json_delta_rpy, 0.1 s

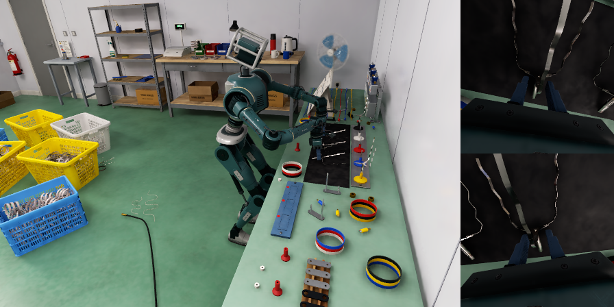R 502 -167 28, 17 1 -99, 9 -100 0, 35. L 501 164 29, 17 1 -99, 3 -100 -1, 35. Base. Camera 579 -1750 887, -32 82 -47, 94 34 -6

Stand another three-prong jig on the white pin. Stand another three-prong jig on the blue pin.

{"right": {"position": {"x": 0.5, "y": 0.0, "z": -2.1}}, "left": {"position": {"x": 0.5, "y": 0.2, "z": -2.6}}}
